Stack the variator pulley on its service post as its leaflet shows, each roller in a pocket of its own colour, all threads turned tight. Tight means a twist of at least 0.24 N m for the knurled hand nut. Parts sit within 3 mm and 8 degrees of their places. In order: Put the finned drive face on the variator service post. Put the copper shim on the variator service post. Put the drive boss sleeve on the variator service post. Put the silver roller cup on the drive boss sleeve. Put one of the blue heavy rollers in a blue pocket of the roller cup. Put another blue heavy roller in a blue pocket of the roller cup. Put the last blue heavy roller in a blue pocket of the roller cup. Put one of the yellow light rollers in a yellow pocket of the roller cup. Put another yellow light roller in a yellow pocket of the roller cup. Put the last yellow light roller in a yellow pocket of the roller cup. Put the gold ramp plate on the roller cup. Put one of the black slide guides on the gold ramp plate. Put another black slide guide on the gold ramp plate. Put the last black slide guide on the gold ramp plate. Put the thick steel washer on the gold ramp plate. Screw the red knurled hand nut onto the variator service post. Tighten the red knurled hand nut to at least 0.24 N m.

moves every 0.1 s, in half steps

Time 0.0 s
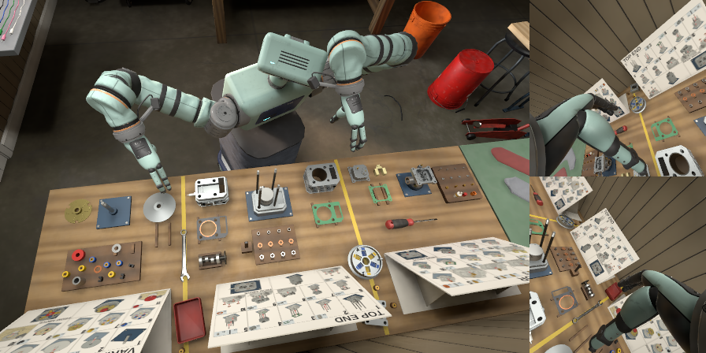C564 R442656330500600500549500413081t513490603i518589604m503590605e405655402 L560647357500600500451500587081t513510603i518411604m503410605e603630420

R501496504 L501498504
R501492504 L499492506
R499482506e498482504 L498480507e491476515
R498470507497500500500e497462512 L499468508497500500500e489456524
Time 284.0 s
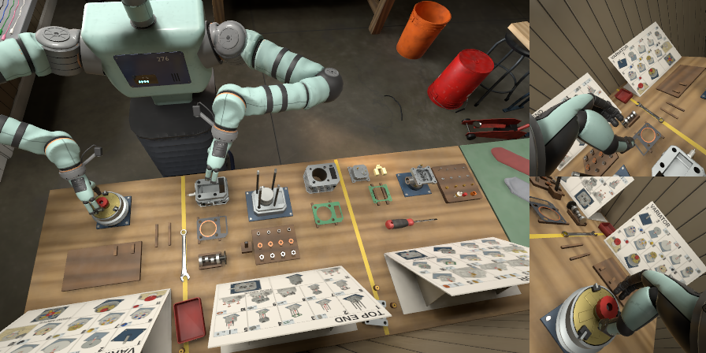C564 R377710331501600500531500405046t513510604i518569605m503569605e314618361 L471670339474597501503500600030t513482605i518439605m504440605e550640393

R501450502e483482526
R501440502e479474532
R502446503e487476526
R502456503
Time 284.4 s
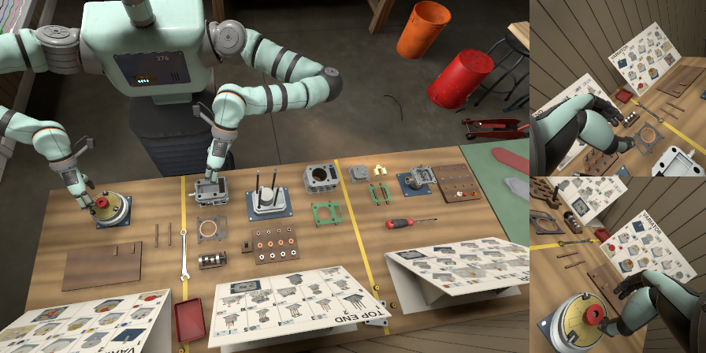C564 R378700331501600500531499405046t513510604i518569605m503569606e310613367 L471669339474597501503500600030t513482605i518439605m504440605e550640393

R501476502
hold
hold
hold
R500496503
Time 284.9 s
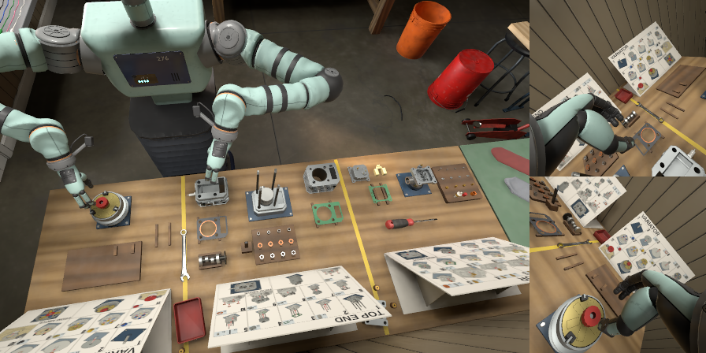C564 R378697331501600500531500405046t513510604i518569605m503569606e310612369 L471670339474597501503500600030t513482605i518439605m504440605e550640393

hold
hold
hold
hold
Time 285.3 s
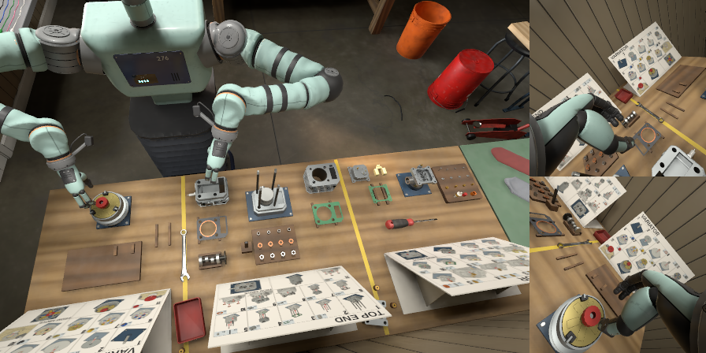C564 R378697331501600500531500405046t513510604i518569605m503569606e310612369 L471669339474597501503500600030t513482605i518439605m504440605e550640393

hold
hold
hold
hold
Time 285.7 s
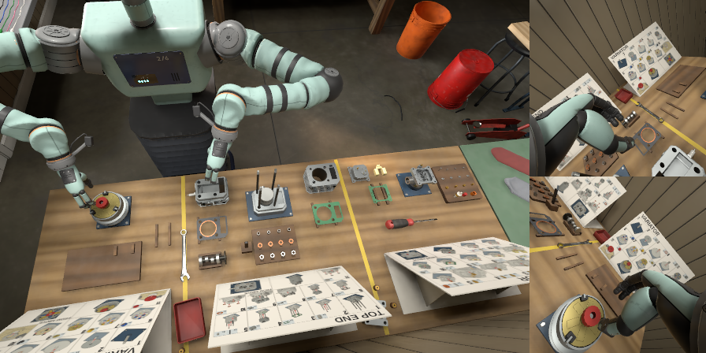C564 R378697331501600500531500405046t513510604i518569605m503569606e310612369 L471670339474597501503500600030t513482605i518439605m504440605e550640393

done
